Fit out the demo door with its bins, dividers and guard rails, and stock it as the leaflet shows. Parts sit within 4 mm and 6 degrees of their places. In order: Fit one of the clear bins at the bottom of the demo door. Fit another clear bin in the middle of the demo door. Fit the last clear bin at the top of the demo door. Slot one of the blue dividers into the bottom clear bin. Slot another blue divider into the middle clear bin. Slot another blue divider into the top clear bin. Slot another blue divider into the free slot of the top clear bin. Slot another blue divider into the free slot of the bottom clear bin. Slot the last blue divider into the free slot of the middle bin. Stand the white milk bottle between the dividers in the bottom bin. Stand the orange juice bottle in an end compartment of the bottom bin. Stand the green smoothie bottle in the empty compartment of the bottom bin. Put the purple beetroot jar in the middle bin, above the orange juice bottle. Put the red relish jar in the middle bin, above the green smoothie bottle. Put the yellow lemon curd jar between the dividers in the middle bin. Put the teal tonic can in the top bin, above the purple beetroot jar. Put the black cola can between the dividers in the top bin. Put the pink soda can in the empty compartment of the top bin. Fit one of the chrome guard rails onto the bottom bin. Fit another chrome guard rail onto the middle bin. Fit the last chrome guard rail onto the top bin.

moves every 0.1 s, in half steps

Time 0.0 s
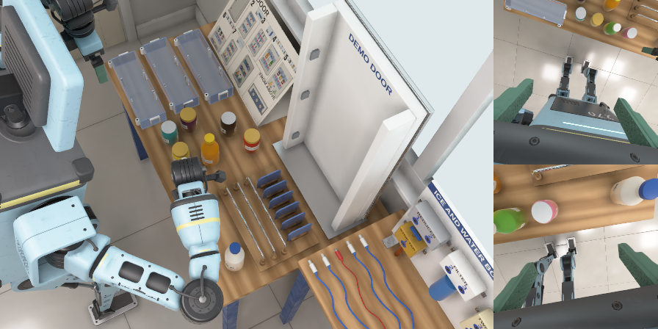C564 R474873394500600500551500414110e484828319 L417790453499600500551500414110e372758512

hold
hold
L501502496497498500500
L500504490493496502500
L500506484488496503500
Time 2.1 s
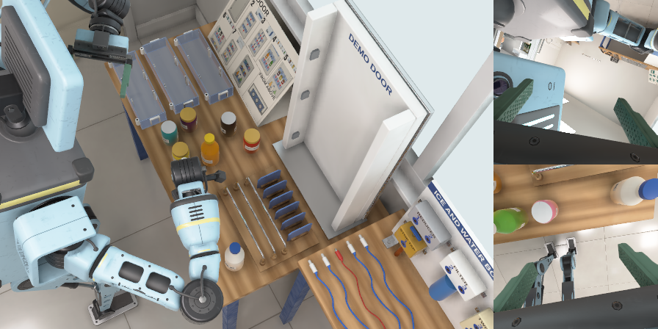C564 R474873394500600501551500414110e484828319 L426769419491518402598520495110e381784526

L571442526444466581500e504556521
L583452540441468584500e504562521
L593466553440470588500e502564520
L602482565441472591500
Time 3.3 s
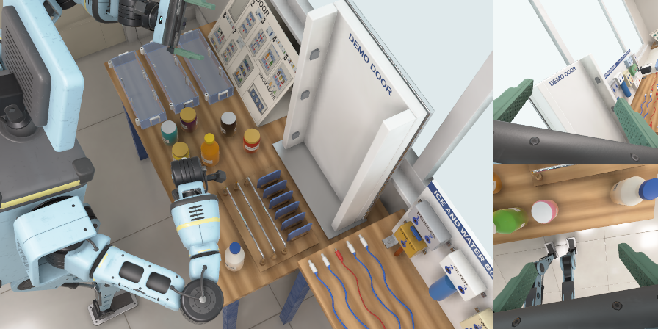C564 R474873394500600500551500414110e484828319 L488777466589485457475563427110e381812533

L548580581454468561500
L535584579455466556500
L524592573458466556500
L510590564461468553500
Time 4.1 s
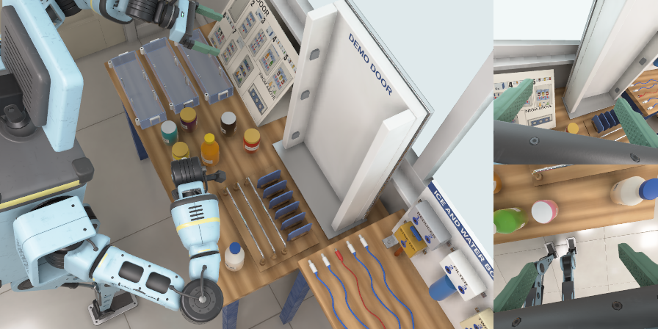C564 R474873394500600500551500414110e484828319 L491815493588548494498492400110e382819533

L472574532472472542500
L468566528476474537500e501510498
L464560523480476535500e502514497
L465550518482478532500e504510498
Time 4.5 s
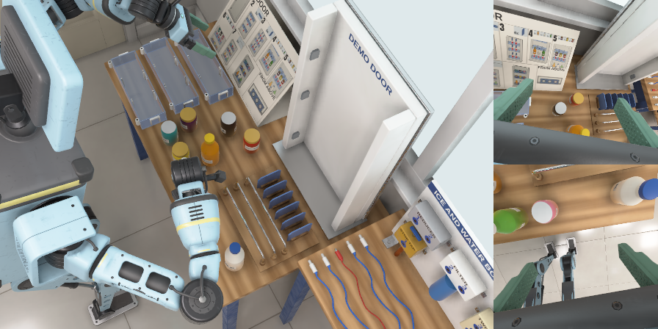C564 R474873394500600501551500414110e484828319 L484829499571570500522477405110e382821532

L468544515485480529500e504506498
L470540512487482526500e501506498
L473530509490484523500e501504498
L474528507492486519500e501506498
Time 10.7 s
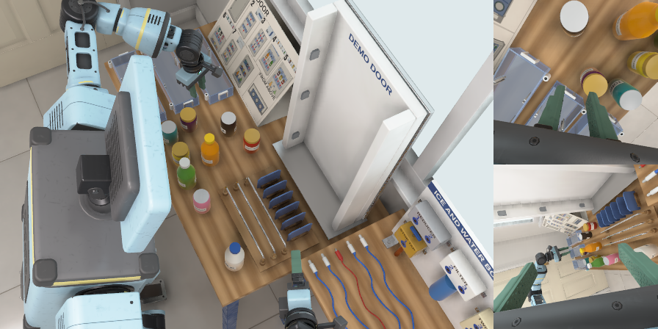C564 R539826336505546589516587454110e487828236 L473890498506600493436499423030e396809507

L427546570508524506500e472482490
L428548568508524506500e473488492
L428548565508524506500
L427548567508524506500
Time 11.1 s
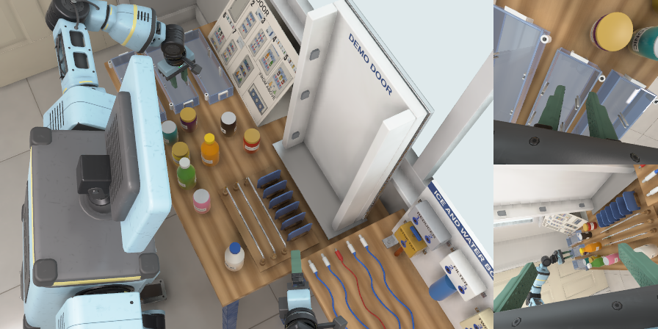C564 R539826336505546589516587454110e487828236 L455902515500600499422499438030e390805505

L427550567508522506500
L429548567508522506500
L441542555508520506500
L455534541508516503500
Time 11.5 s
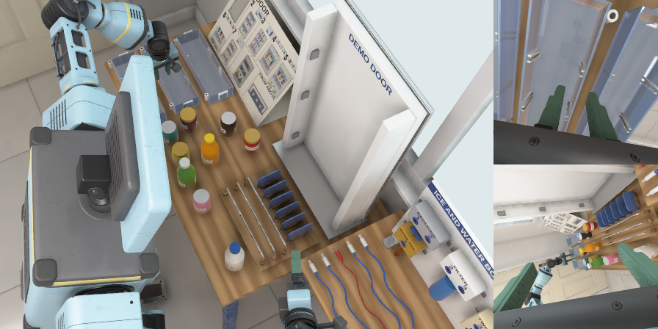C564 R539826336505546589516587454110e487828236 L440912529496600504413498451030e389805504

L477518523
L492504507502502501500
hold
hold
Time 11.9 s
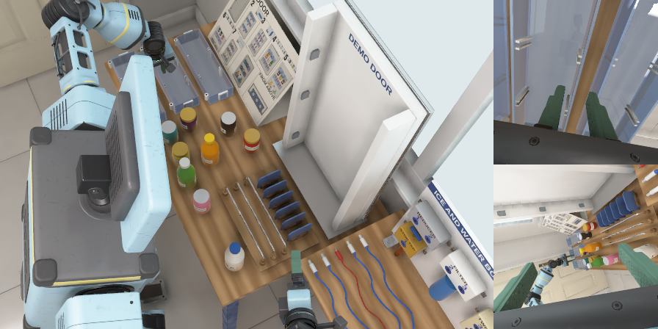C564 R539826336505546589516587454110e487828236 L437914532495600506411499455030e390805504

L500518503
L499536504
L500546503
L499546504500502500500
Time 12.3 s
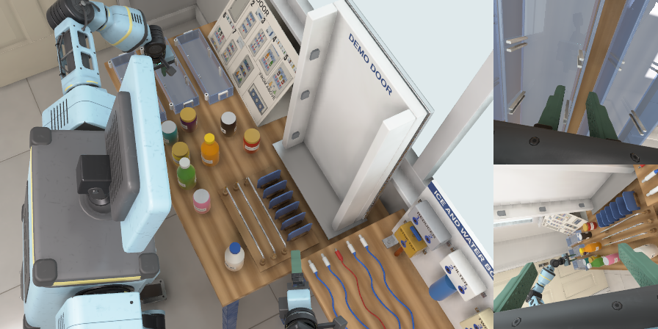C564 R539826336505546589516587454110e487828236 L436921532495600506411498455030e393808506

L499544504
L498538503
L499522502
L500508500
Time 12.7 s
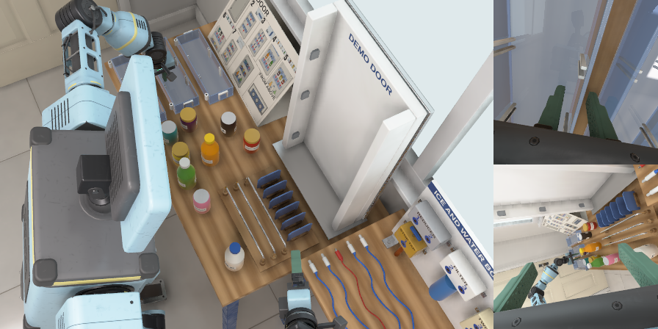C564 R539826336505546589516587454110e487828236 L436929533495600506410498455030e396813507

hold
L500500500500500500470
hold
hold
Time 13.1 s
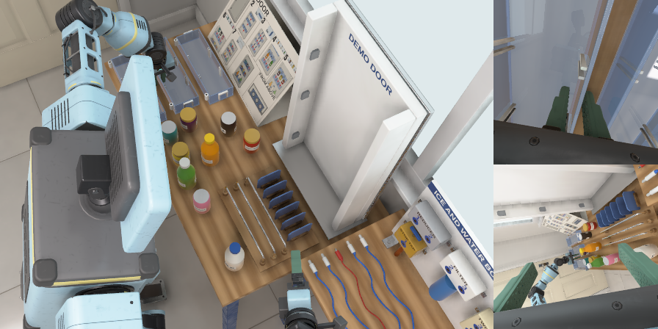C564 R539826336505546589516587454110e487828236 L436929533495600506410498455012e396813507

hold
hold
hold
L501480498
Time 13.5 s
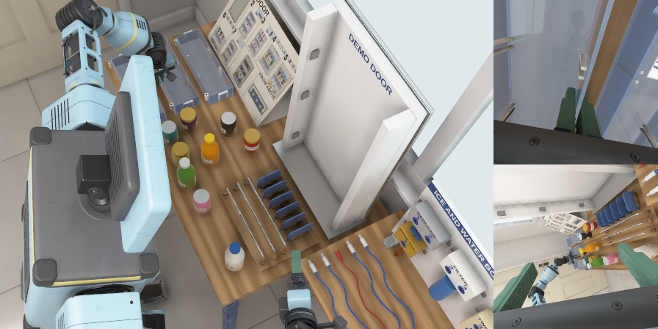C564 R539826336505546589516587454110e487828236 L436929533495600506411498455004e396813507

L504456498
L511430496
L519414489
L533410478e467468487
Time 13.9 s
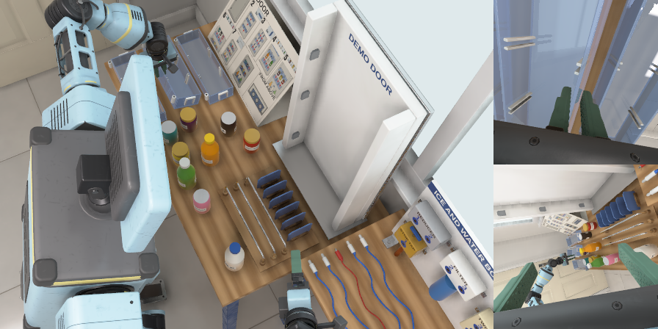C564 R539826336505546589516587454110e487828236 L439913531495600506411498455013e391806505

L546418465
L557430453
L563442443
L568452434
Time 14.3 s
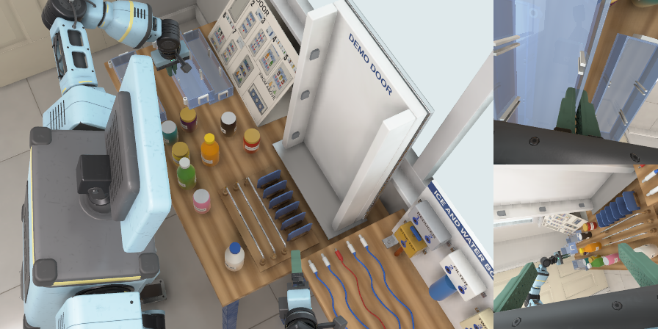C564 R539826336505546589516587454110e487828236 L452898520495600506411498455004e389803504

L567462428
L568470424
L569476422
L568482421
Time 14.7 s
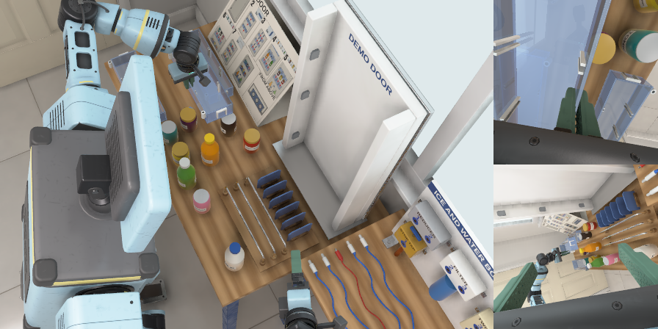C564 R539826336505546589516587454110e487828236 L465893505495600507411498455004e396809507

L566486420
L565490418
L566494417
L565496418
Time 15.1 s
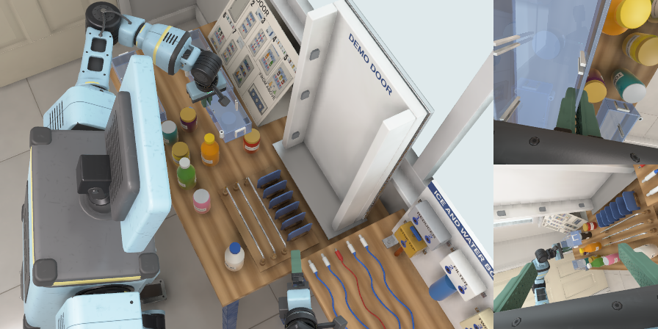C564 R539826336505546589516587454110e487828236 L482890485495600507411498455004e411821508

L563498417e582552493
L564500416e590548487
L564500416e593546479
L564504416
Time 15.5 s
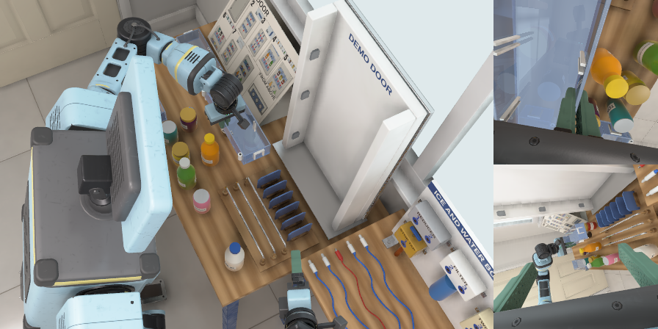C564 R539826336505546589516587454110e487829236 L496891466495600507411498455004e431833505

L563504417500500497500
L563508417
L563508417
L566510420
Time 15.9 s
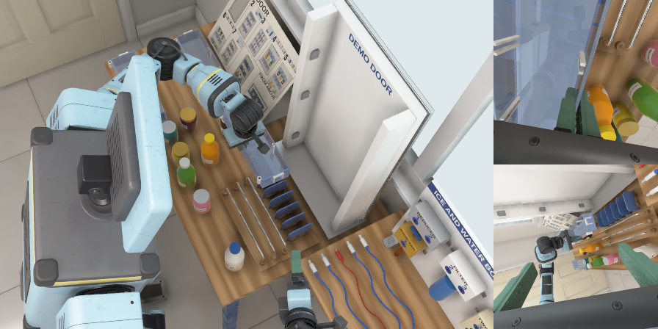C564 R539826336505546589516587454110e487829236 L508893450495600507411499455004e451842495

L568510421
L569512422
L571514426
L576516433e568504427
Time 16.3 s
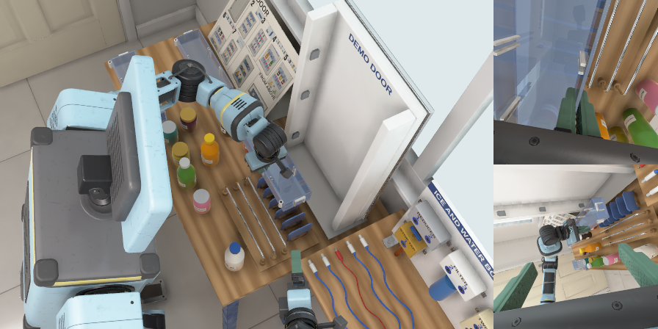C564 R539826336505546589516587454110e487828236 L525896431495600507410499455004e468847480

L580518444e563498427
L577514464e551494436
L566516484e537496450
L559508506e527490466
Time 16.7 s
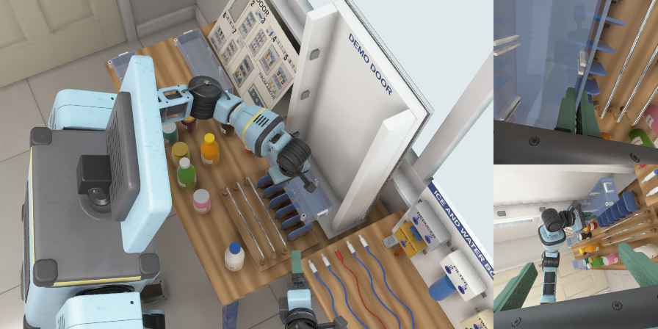C564 R539826336505546589516587454110e487828236 L540899424495600507410499456004e480846466

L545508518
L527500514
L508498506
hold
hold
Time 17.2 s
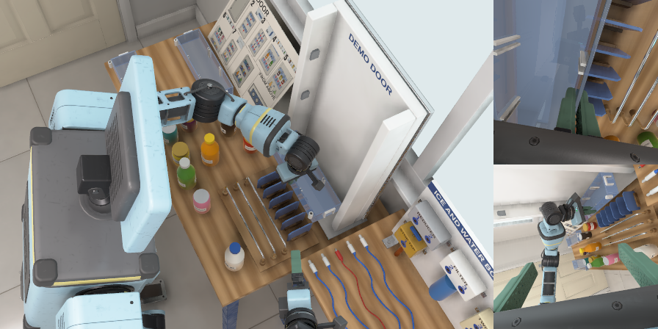C564 R539826336505546589516587454110e487828236 L546901426495600507410499456004e482845463

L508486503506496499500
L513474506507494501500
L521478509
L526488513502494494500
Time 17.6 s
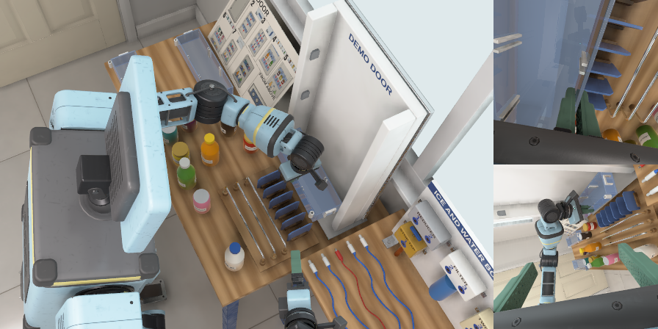C564 R539826336505546589516587454110e487828236 L548897426493599510410498457004e485842460

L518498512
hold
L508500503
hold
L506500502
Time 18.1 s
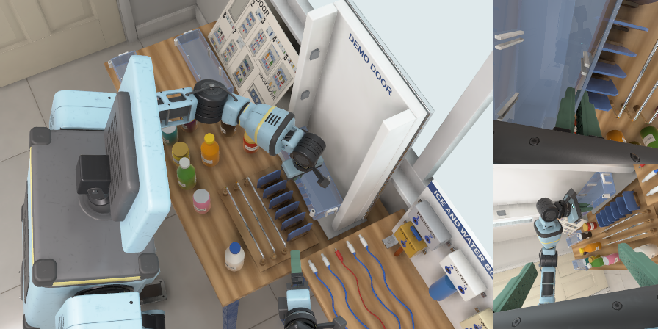C564 R539826336505546589516587454110e487828236 L549897428495599510410499457005e485842460

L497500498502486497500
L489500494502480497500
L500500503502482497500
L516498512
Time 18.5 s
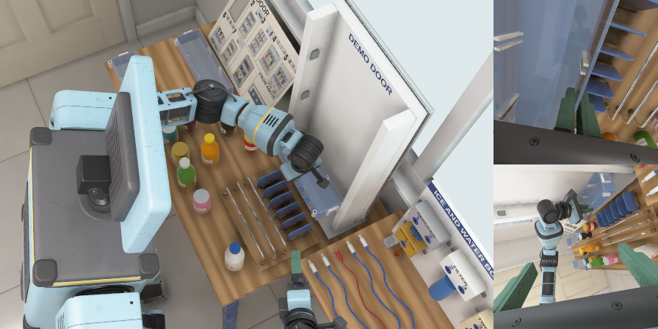C564 R539826336505546589516587454110e487828236 L548897427495599510413501451005e484843461

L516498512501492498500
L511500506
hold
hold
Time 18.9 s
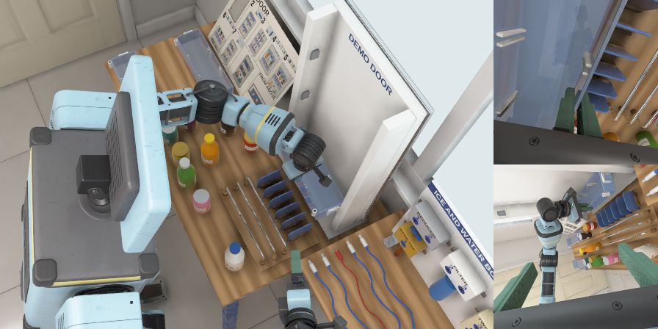C564 R539826336505546589516587454110e487828236 L549897428495599510413500451006e485842460

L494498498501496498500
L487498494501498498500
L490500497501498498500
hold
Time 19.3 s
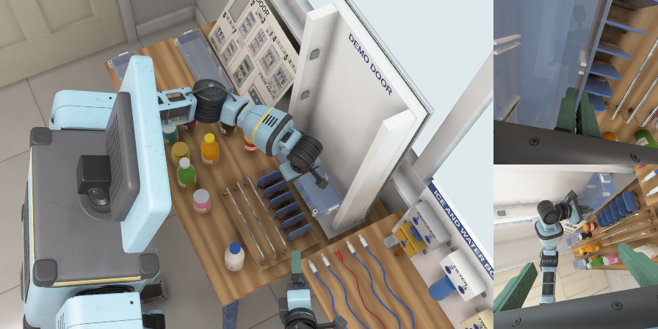C564 R539826336505546589516587454110e487828236 L547897427495599510412501452004e484843461

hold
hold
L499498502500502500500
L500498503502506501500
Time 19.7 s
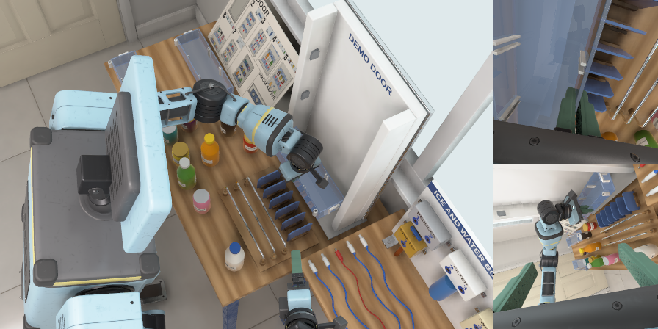C564 R539826336505546589516587454110e487828236 L547897427495599510412501453004e484843461

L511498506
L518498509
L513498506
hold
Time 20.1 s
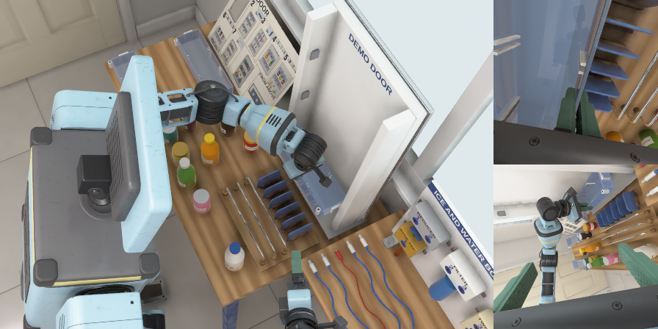C564 R539826336505546589516587454110e487828236 L550897428495599511411500454004e485842460

hold
hold
L520498511
L538500520
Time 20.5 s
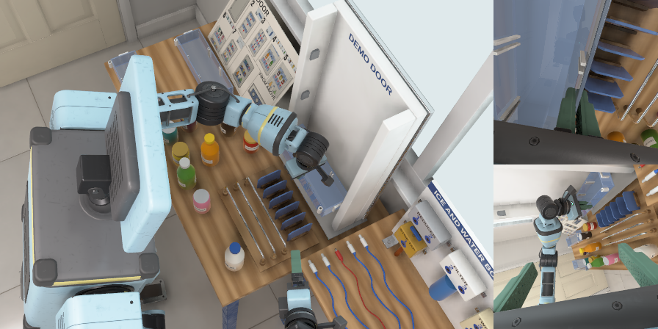C564 R539826336505546589516587454110e487828236 L553897430495599511411500454004e486842459

L538508517
L524518511
L512528507
L505534504
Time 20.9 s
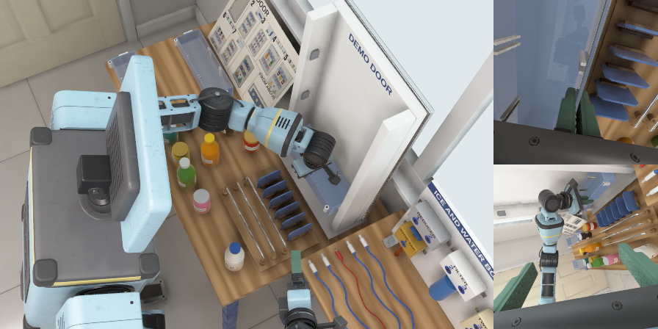C564 R539826336505546589516587454110e487828236 L557902432495599510411500455004e488841453

L503534502
L504530501
L503520502
L505510504500498500514
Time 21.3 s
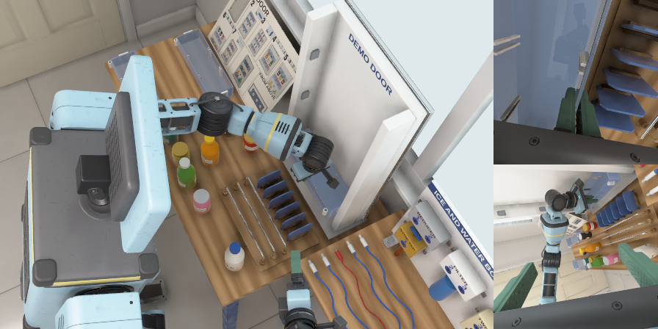C564 R539826336505546589516587454110e487828236 L557908432495599510411500455004e488844451

L503504502
hold
hold
hold
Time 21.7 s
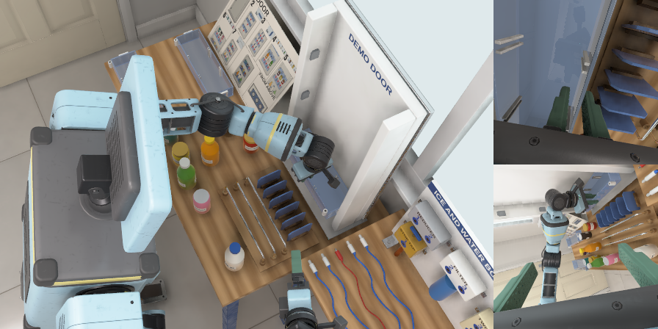C564 R539826336505546589516587454110e487828236 L558908432495599510411500454018e488844451

hold
L500500500
hold
L500496500
L501474498
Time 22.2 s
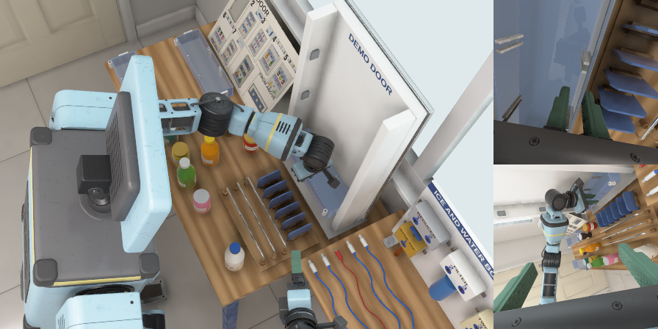C564 R539826336505546589516587454110e487828236 L558907432495599510411500454018e488844451

L505450497
L504436495
L500432497501500498500e504466518
L488438508503502500500
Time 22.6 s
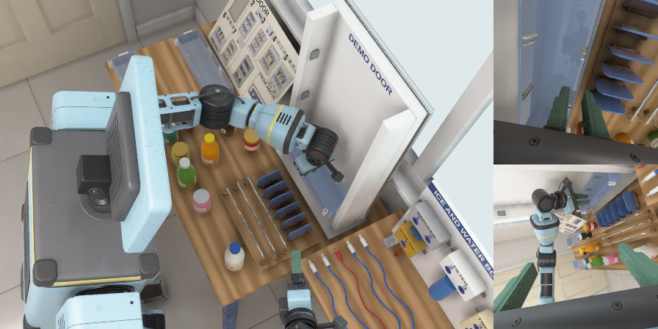C564 R539826336505546589516587454110e487828236 L558893431496599511411501455018e489838454

L474446523506504499500
L455450544507506498500
L440454562508506499512
L430468572507506501500
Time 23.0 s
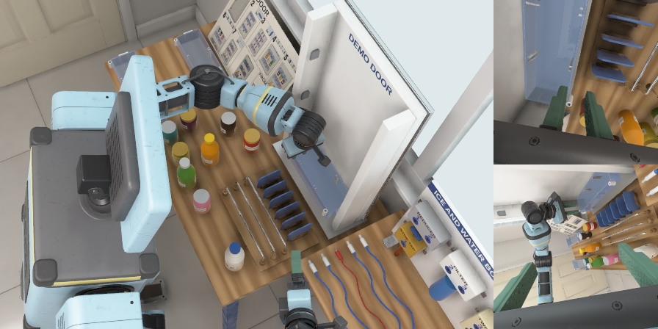C564 R539826336505546589516587454110e487828236 L548883442498599517409505459030e483835468

L426478577506506499500
L427486580506506499500
L427494583
L427502583503502500500e420490572
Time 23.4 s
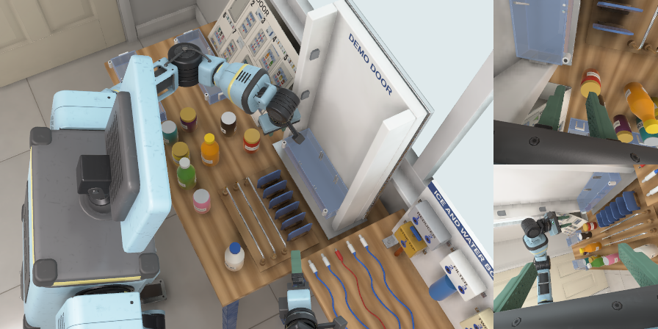C564 R539826336505546589516587454110e487828236 L532880460499598520408507462030e468835486

L427506583501504498500
L431510581
L433514582497500500500
L432518579496500499500
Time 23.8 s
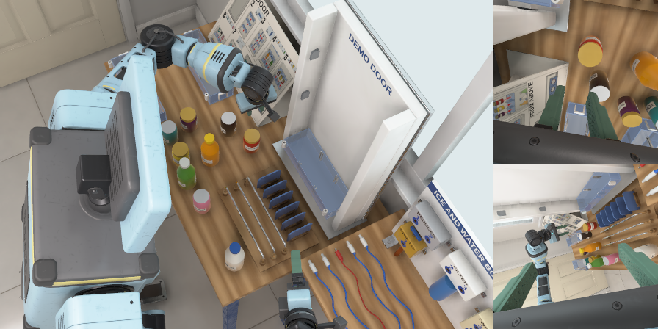C564 R539826336505546589516587454110e487828236 L516883478501598519407508463030e448833499

L432522579496500499500
L434526580493500499500
L437528580493498499500
L438528578493498499500
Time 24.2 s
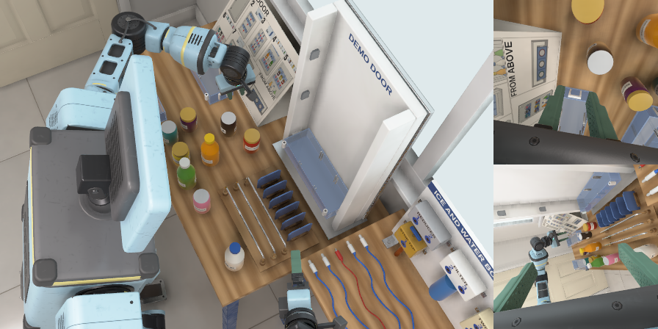C564 R539826336505546589516587454110e487828236 L502888496501599514408507462030e428829506

L438532578491498498500
L438534578490498497500
L438538578488498498500
L439540577488496498500
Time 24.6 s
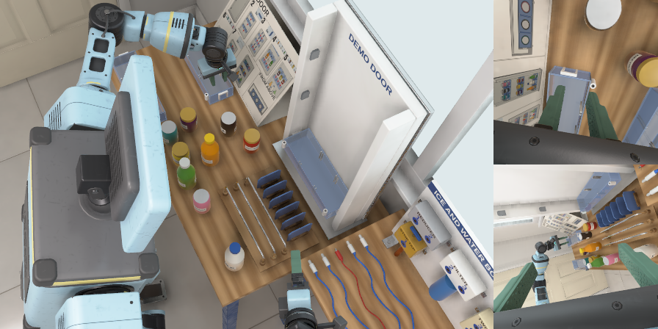C564 R539826336505546589516587454110e487828236 L488897514502600505408504460030e413823508

L441542578488496498500
L441542578488496498500
L443544575487496500500
L444546573486496499500
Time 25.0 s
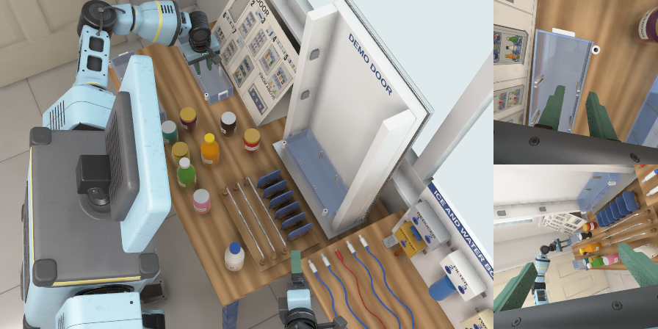C564 R539826336505546589516587454110e487828236 L475906530503600495410501457030e407820508

L444548573487496497500
L453540562491498498500
L466530547494498501500
L480518525
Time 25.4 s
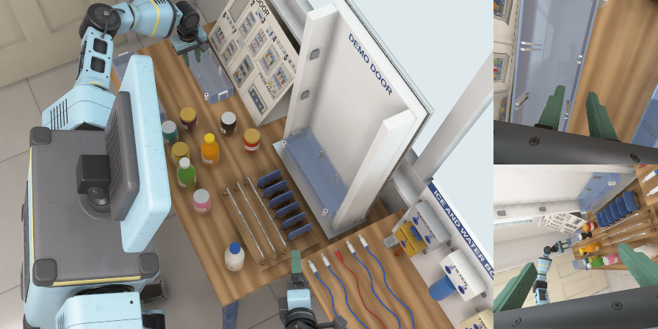C564 R539826336505546589516587454110e487828236 L466914542504599489411499455030e408823508

L495506506500500500500
hold
hold
L501518498
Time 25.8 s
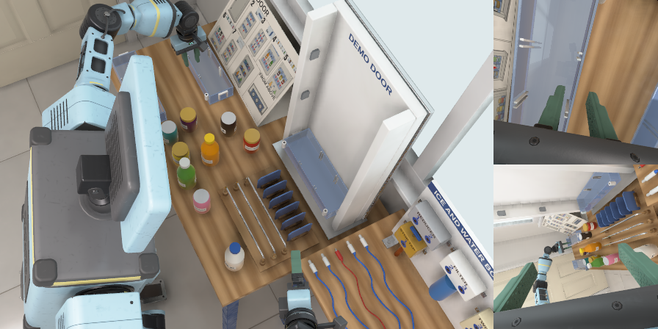C564 R539826336505546589516587454110e487828236 L465914543504599488411499455030e409823508

L502536497
L504546495
L504546495
L505546494
